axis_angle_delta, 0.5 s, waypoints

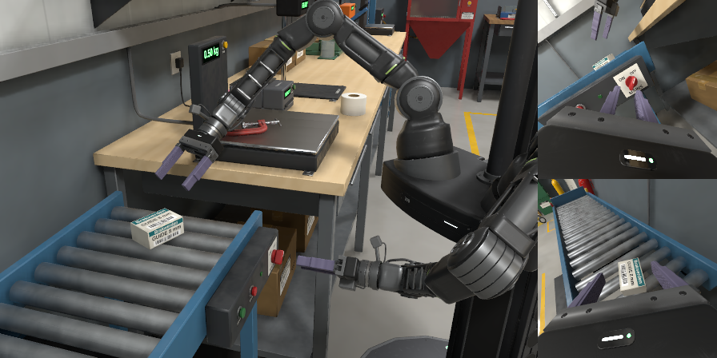R 639 -437 942, 77 30 -56, 35 -94 0, 99. L 397 -182 759, 62 -78 -7, -60 -42 -68, 32. Camera 969 706 1451, -43 -81 -40, -88 47 0

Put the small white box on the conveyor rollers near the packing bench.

done
